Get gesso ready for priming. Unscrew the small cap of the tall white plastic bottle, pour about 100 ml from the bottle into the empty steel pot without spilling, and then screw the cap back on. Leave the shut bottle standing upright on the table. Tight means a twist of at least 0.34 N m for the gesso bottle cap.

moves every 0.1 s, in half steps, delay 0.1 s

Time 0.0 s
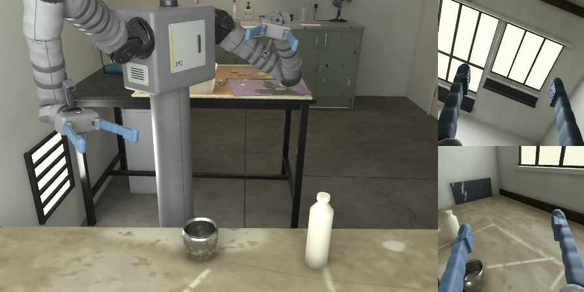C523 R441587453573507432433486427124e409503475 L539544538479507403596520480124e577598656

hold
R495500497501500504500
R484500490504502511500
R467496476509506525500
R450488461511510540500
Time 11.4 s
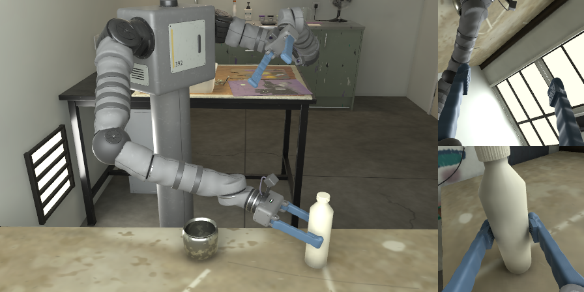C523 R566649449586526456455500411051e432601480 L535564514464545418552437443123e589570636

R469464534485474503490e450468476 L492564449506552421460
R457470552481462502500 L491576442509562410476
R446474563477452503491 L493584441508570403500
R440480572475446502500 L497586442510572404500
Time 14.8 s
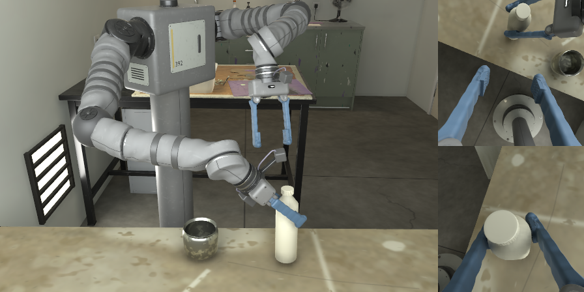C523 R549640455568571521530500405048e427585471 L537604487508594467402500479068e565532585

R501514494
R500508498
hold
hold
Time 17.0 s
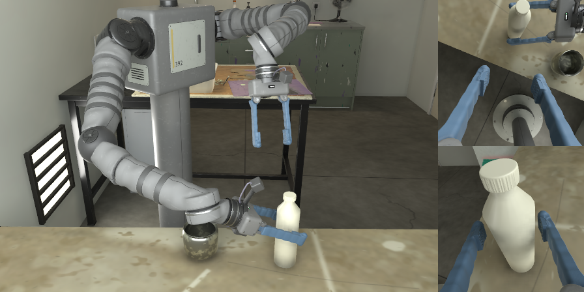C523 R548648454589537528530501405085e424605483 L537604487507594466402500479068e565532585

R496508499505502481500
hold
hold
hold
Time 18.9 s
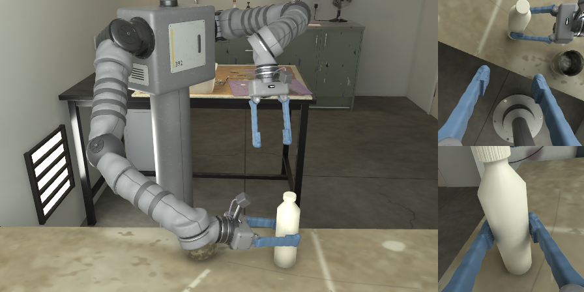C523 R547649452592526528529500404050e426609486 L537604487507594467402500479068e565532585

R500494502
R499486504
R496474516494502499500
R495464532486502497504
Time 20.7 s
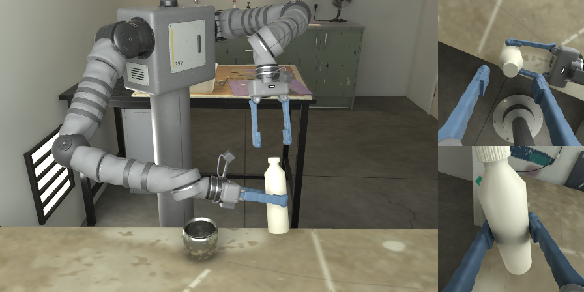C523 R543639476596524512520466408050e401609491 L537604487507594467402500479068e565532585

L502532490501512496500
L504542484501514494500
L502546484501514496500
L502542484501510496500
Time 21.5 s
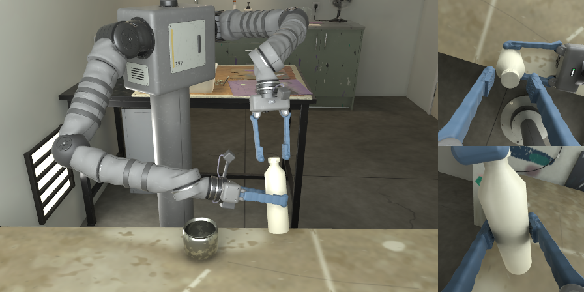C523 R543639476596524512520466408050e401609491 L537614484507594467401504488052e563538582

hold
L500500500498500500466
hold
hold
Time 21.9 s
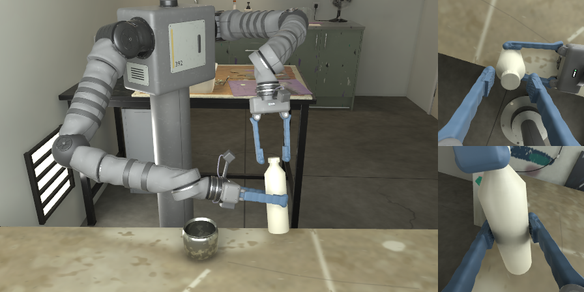C523 R543639476596524512520466408050e401609491 L537615484508594466401504488052e563538582

L500500500500500500500
hold
hold
hold
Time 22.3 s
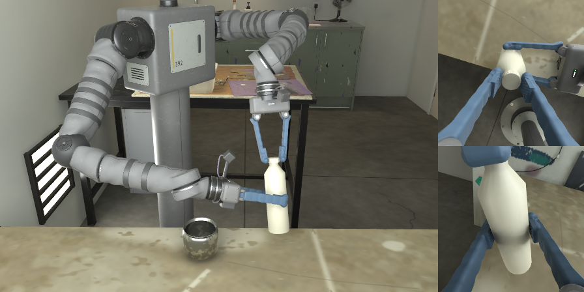C523 R543639476596524512520466408050e401609491 L537615484508594466401504488029e563538582

hold
L500500500500498500500
R500498500500502500500 L500500500499490504500
L500500500498478508500e502512500
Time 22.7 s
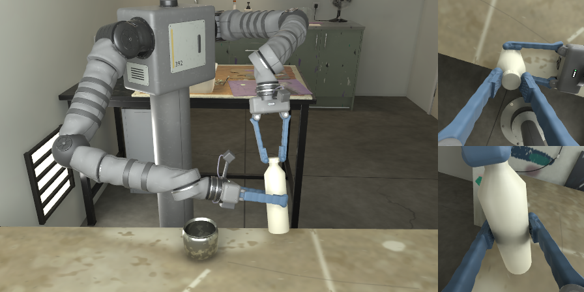C523 R543639476596524512520466408050e401609491 L537615484508594466401503487028e563538582

R500498498500506498500 L500500500496458516500
R500498498501510496500 L500500500494438523500
R499498496499516494500 L500500500493414531500
R499498496500518492500 L502498500491396537500
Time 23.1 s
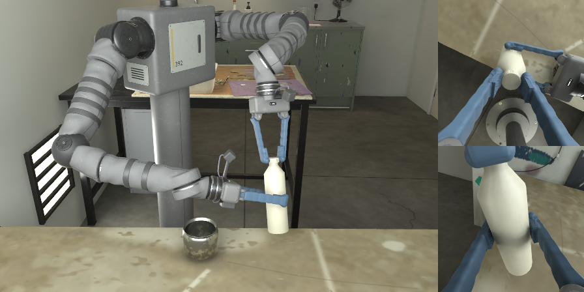C523 R543639476597524510518466408049e401609491 L537615484507594466408493462028e564541582

R499498496500520492500 L502498500490380543500
R499500498500520492500 L502498500489372545500e503534503
R499500498502518492500 L502500500491368547500
R499498498502518492500 L500498500491366547500
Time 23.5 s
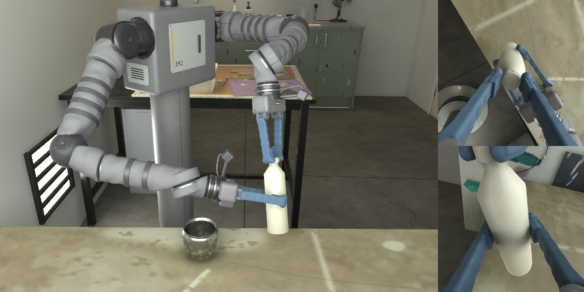C523 R543639475598520499506466406049e399609492 L537615484507594466454473416028e564545583

R500498498499518494500 L501498502490366549500
R500496498499518494500 L501498502489366547500
R500496500499518494500 L501498502489366547500e501540502
R499498498501518494500 L500498500489366547500e498544501
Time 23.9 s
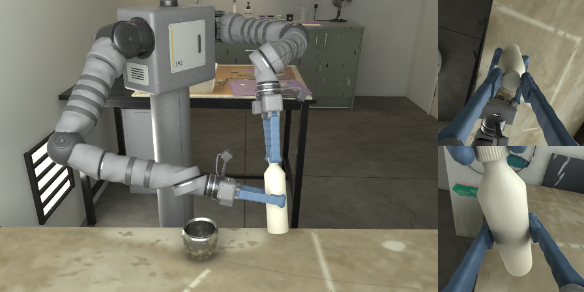C523 R543639475598516490495467406049e399605488 L537614484507594466528466410028e565551583

R499500498501518494500 L500500500489364549500
R499500498499516494500 L500500500489364549500
R499500496499516494500 L500500500489364549500
R499500498501518494500 L500500502489366547500
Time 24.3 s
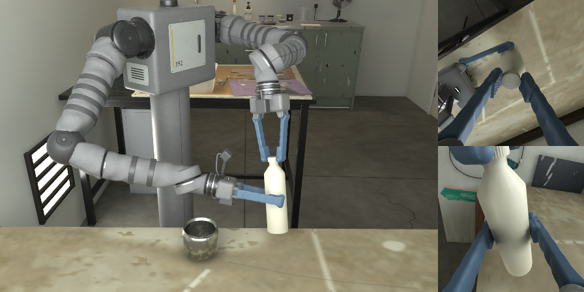C523 R543639475597513481486468406049e400605488 L537614484507594466587478457028e564558583

R499498498501518494500 L500498502489366547500e496520499
R499498498502518492500 L500498502489366547500e498508500
R499498498502518492500 L500498500489364547500e500498500
R499498498501518494500 L500498500489364547500e498502500
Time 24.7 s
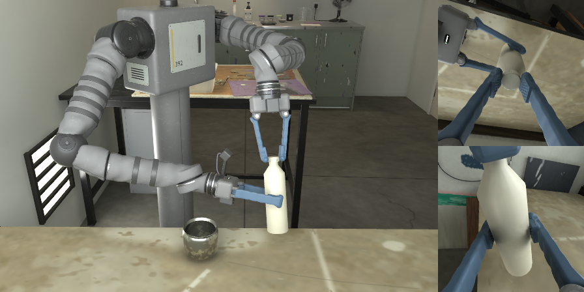C523 R543638474595509471475469408049e401609491 L537614484507594466596502527028e563560583

R499498496501518494500 L500498500489364549500e500498500
R499498498501518494500 L500498500489366549500e502496500
R499500498501520494500 L500498502489366547500
R499500498503520495500 L500498502489366547500e500498500
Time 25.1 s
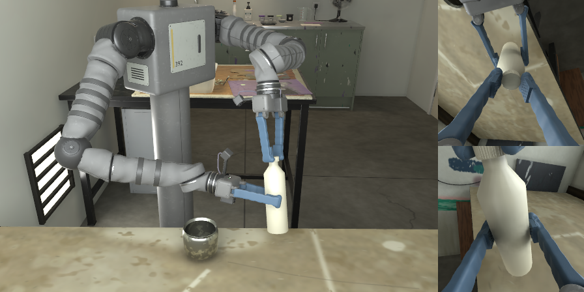C523 R543638474592506462465471411049e402612494 L537614484507594466551526582028e563560583

R500500498501520494500 L500498502489364547500e500502500
R499500498501518494500 L500498500489364547500e500498500
R499500498501518494500 L500498502489364547500e502496500
R499500498501518494500 L500496502489366547500e500498500
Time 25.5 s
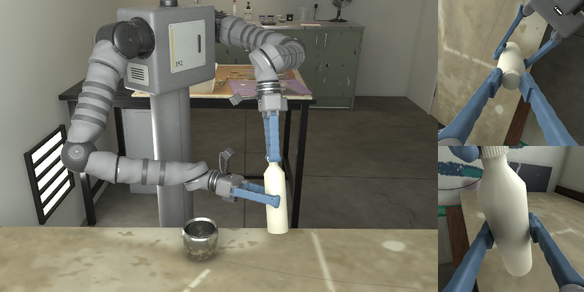C523 R543638474588503453456473415049e404617499 L537614484507594466476534591028e563561583

R499500498501518494500 L500496502489374545500e502496500
R499500498501516496500 L501494502490386541500e500504500
R499500498500514498500 L500492502492410533500
R499500498500510498500 L500490502494432523500
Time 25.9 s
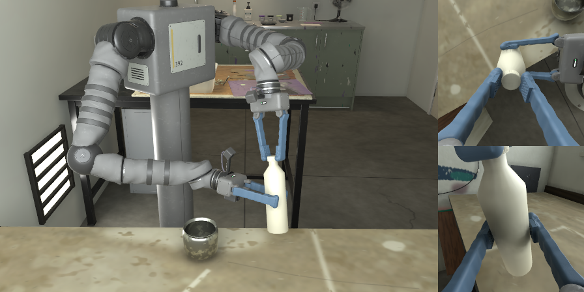C523 R543638473584501446448475419049e406621503 L537614484507594466421526555028e564561583

L500490502497460514500
L500492502
hold
hold
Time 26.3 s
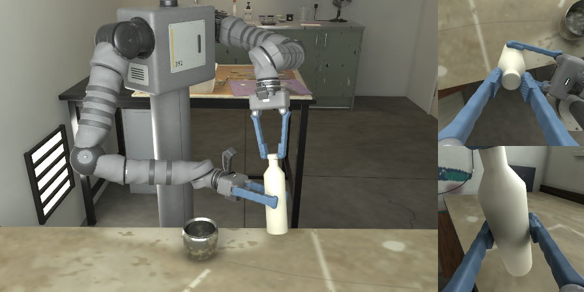C523 R542638473582501443445475420049e407622504 L537612484507594466411521540028e563562583

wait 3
L500496502
L499492504
R493490496498498501500 L499480506
R484478490495498505500 L501470506500500498500
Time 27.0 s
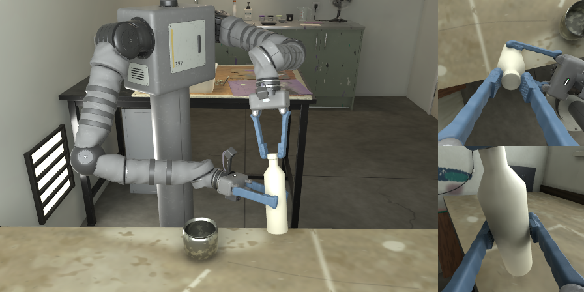C523 R543638473582501443445476420049e407622504 L537612485507594466411521540028e564562584

R466458478489496512500 L503456503503504497500
R450438468483494519500 L509444498504508493500
R431420455478492526500 L515434487505514487500
R418410448475490529500 L522426478505518481500
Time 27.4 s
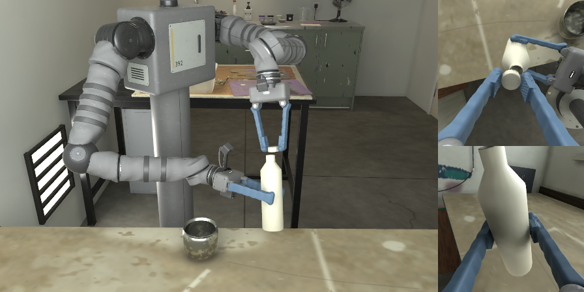C523 R537632470584503445449467420049e399613496 L538605485508594467412523543028e564555583

R407412441470488532500 L527420471505522479500
R402424438469488536500 L528418468506524477500
R398444435467486537500 L530422468506522477500
R397466433467488537500 L525430471505520479500
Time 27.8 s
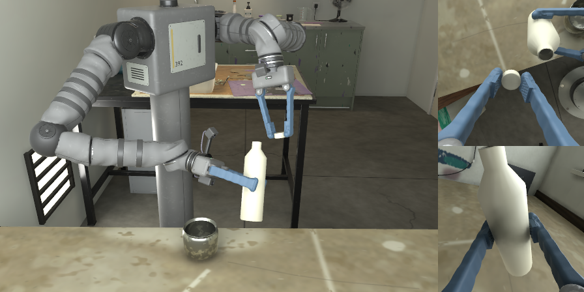C523 R523619461586511449462448424049e385589483 L542593481515594468421531553028e560543578

R397496432467488537500 L522446478504514482500
R397524432467488537500 L514462485503510488500
R399552433467488537500 L508478492
R399576433467488537500
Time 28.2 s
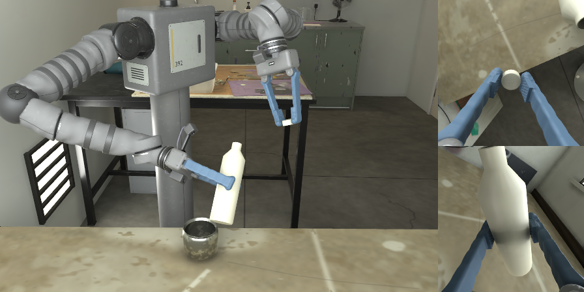C523 R507619450586519453479429433049e375566480 L545585477521593469429536560028e556537576

R402594438469488536500 L502496499
R405604441471490534500
R416604447474492531500
R427596454478494526500
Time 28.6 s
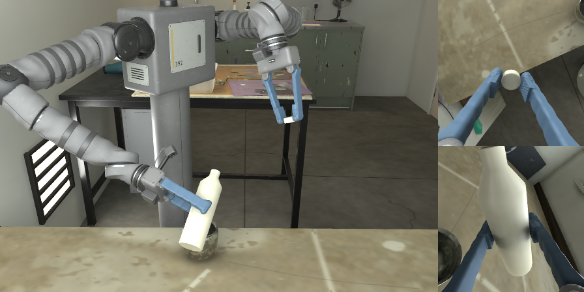C523 R491633441585527455498416445049e373561480 L546584477522593469429537560028e556537576

R445576464483494521500
R461554474488496516500
R477530486
hold
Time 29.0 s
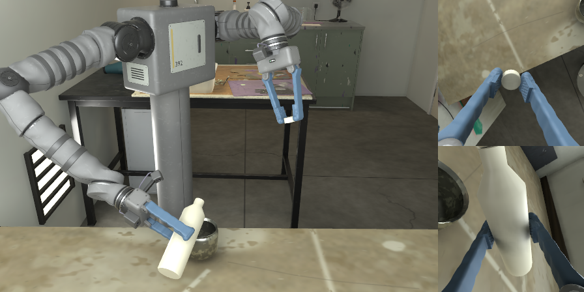C523 R483645435583533455509412453049e373564481 L546584477522593469429537560028e556537576

hold
hold
hold
hold
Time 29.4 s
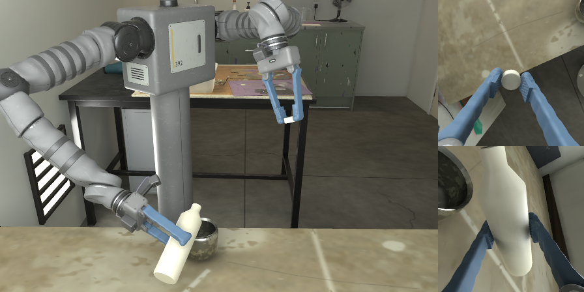C523 R482646435582533454510412454049e373564481 L546584477522593469429537560028e556537576

hold
hold
hold
hold
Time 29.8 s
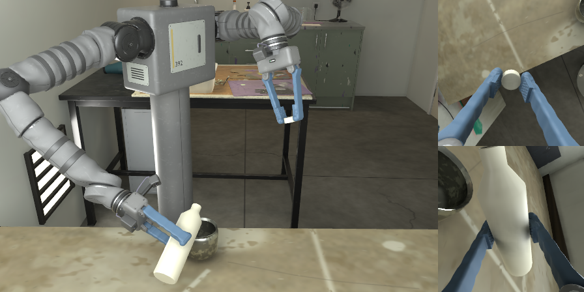C523 R482646435582533454510412454049e373564481 L546584477522593469429537560028e556537576

hold
R500500500
hold
hold
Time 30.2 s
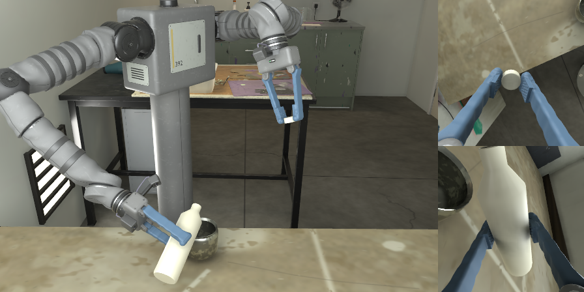C523 R482646435582533454510412454049e373564481 L546584477522593469429537560028e556537576

hold
hold
hold
hold
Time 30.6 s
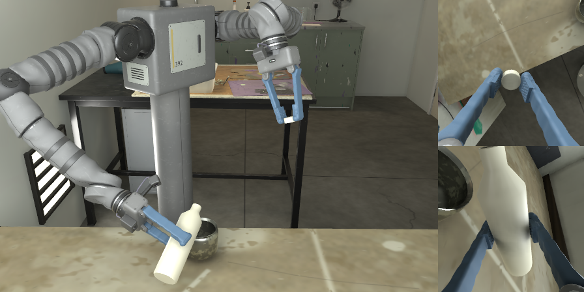C523 R482646435582533454510412454049e373564481 L546584477522593469429537560028e556537576

hold
hold
hold
hold
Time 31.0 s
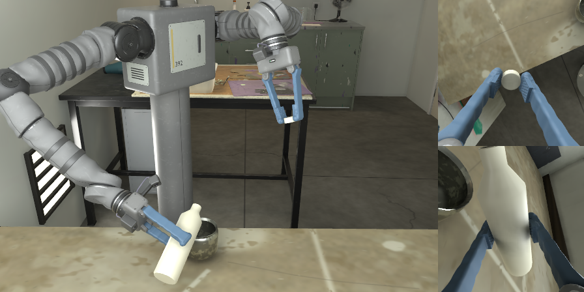C523 R482646435582533454510412454049e373564481 L546584477522593469429537560028e556537576

hold
hold
R499500496489500504500
R497500493478500507500
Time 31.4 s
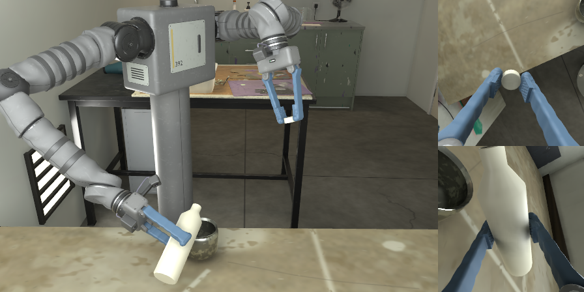C523 R482646435582533454510412454049e373564481 L546584477522593469429537560028e556537576

R498498491466500513500
R497494493459500515500
R497486493455500518500
R497480495453500518500
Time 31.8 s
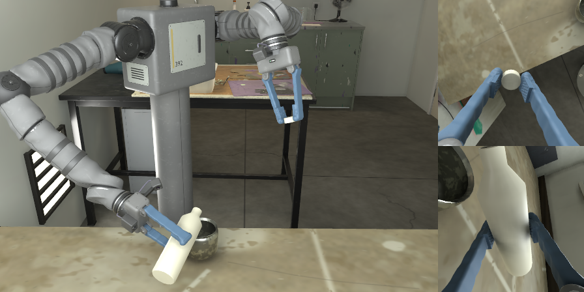C523 R482646434581530449516406470049e373566482 L546584477522593469429537560028e556537576

R499476498455500516500
R500476500462500514500
R500482500475500509500
R500490500486500505500
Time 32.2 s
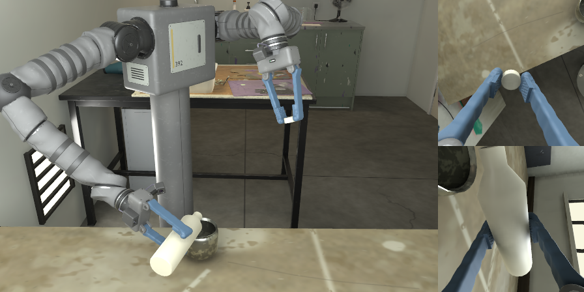C523 R481642433578524443524403492049e373567482 L546584477522593469429537560028e556537576

hold
hold
hold
hold
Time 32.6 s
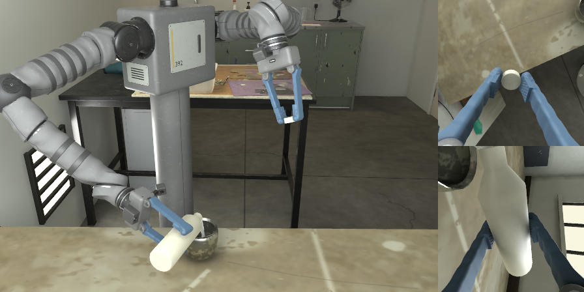C523 R481642433578523442526403496049e373567482 L546584477522593469429537560028e556537576

hold
hold
hold
hold
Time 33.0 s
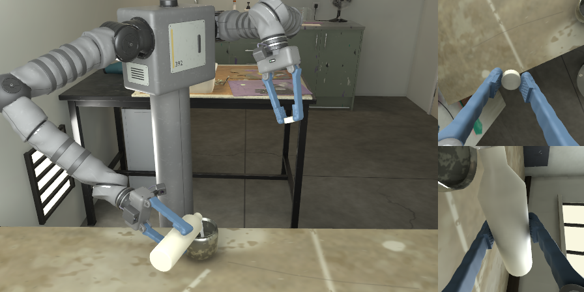C523 R481642433578523442526403496049e373567482 L546584477522593469429537560028e556537576

hold
hold
hold
hold
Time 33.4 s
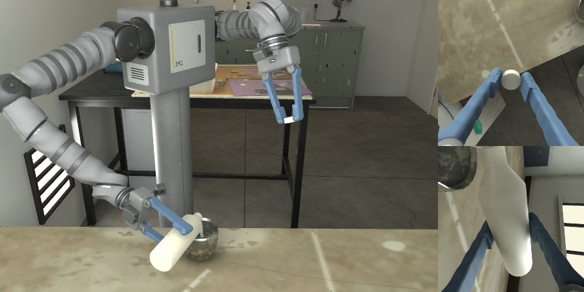C523 R481642433578523442526403496049e373567482 L546584477522593469429537560028e556537576

hold
hold
hold
hold
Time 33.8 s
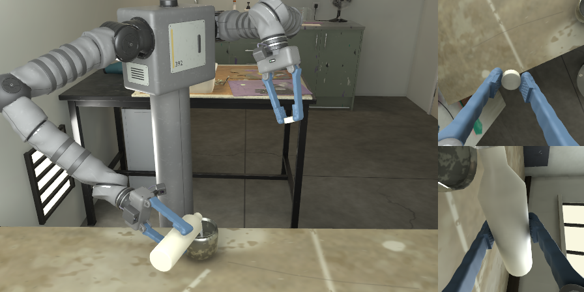C523 R481642433578523442526403496049e373567482 L546584477522593469429537560028e556537576

hold
hold
hold
hold
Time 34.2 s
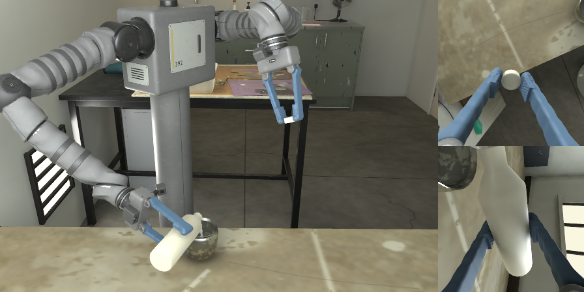C523 R481642433578523442526403496049e373567482 L546584477522593469429537560028e556537576

hold
hold
hold
hold
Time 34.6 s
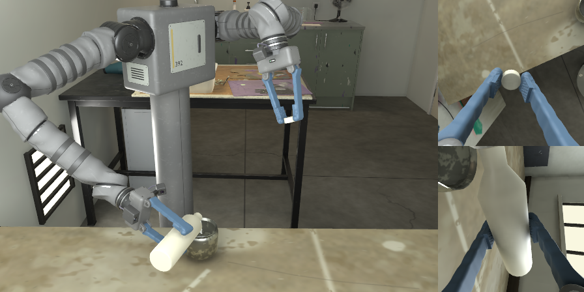C523 R481642433578523442526403496049e373567482 L546584477522593469429537560028e556537576

hold
hold
hold
hold
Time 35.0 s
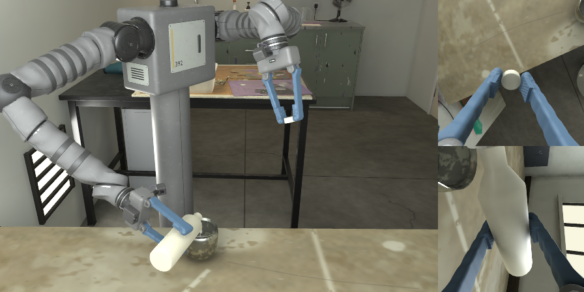C523 R481642433578523442526403496049e373567482 L546584477522593469429537560028e556537576

hold
hold
hold
hold
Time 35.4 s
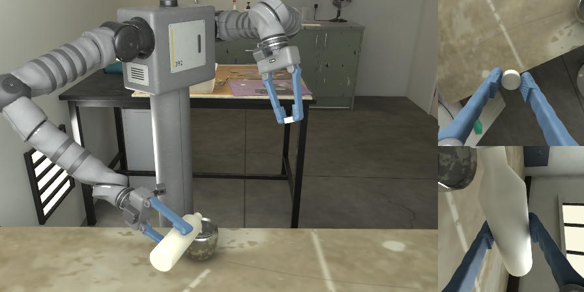C523 R481642433578523442526403496049e373567482 L546584477522593469429537560028e556537576

hold
hold
hold
hold
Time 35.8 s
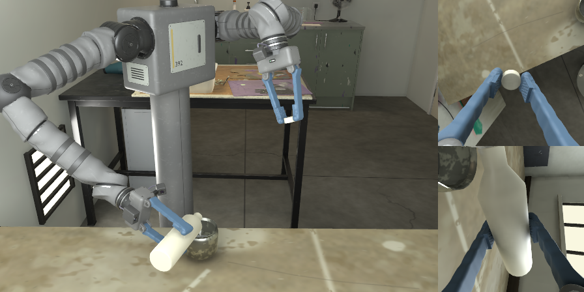C523 R481642433578523442526403496049e373567482 L546584477522593469429537560028e556537576

hold
hold
hold
hold
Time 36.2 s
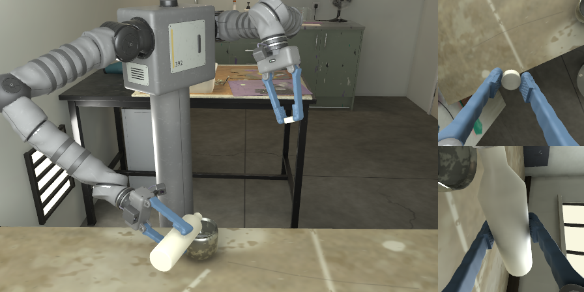C523 R481642433578523442526403496049e373567482 L546584477522593469429537560028e556537576

hold
hold
hold
hold
